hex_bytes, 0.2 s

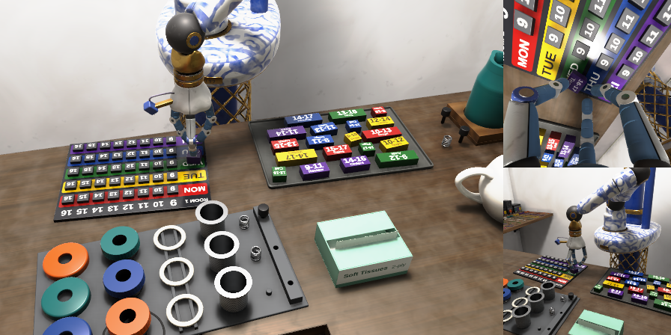R -120 657 835, -1 100 0, -6 0 100, 31, tips 0 -39 146, 13 7 147, -13 8 146. Base. Camera 706, 1 66 75, 100 -1 0

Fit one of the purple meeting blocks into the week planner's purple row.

7F07D78128187F18ABC8E800800800800800800800800800800800800
